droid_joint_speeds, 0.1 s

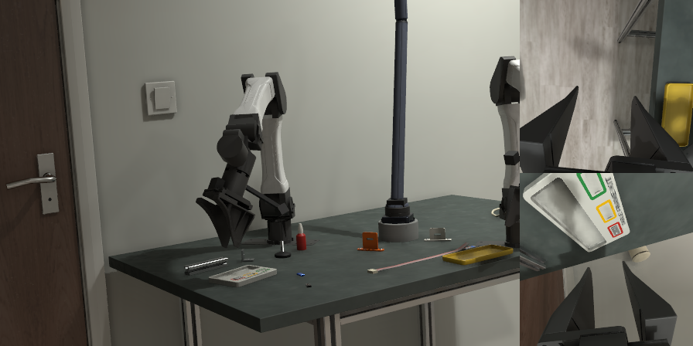R joints 7 6 110 33 105 39, 451 -267 885, 52 -19 -83, 54 83 15, 44. L joints -26 -6 121 58 68 110, 358 329 909, 27 -29 -92, -72 -69 0, 75. Camera 2129 468 1256, -92 -36 -12, -36 93 -7

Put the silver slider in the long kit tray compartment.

[0.17, 0.23, -0.06, -0.22, 0.20, -0.52, 0.41, 0.00, 0.00, 0.00, 0.00, 0.00, 0.00, 0.00]
